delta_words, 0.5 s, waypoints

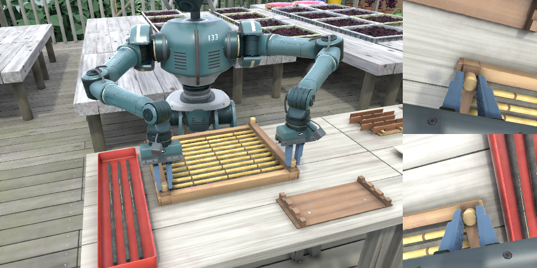R -119 565 733, 4 97 -24, -96 -3 -26, 20. L 270 564 839, 0 100 -2, -96 -1 -26, 20. Base. Camera 1429, -1 48 88, 100 2 0

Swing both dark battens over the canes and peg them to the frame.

R right 1 up 7 tipaway 0 close 19 L up 8 tipaway 0 close 20 B500500500
